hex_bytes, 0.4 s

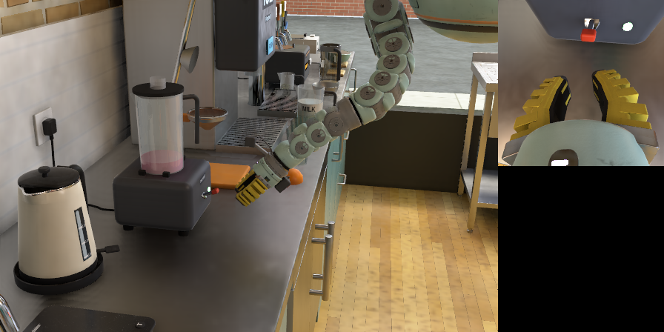R -13 577 1358, -73 68 -4, -6 0 100, 29. Camera 663, 0 35 94, 100 0 0

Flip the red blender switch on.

79D7C16AC7F47FF8054CA
